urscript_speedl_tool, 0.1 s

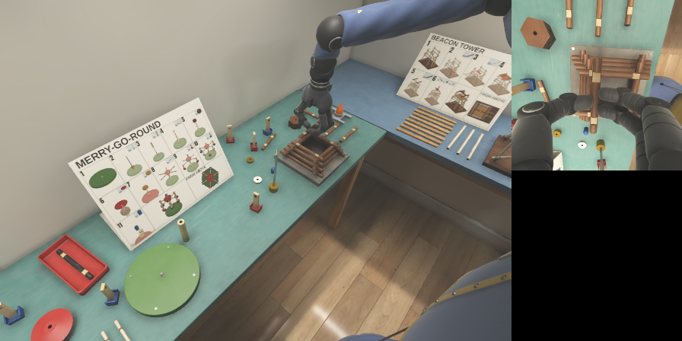R 214 666 847, 1 100 0, 73 0 -69, 7, tips 0 -17 159, 15 12 160, -15 12 160. Base. Camera 783, 1 72 69, 100 -1 0

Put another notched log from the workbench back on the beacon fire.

speedl(in_tool([-0.023, -0.028, 0.067, -0.01, -0.03, -0.08]), a=5)
rq_move(255)
set_thumb([0.000, 0.000, 0.000])
set_index([0.000, 0.000, 0.000])
set_middle([0.000, 0.000, 0.000])
set_base([0.000, 0.000, 0.00])
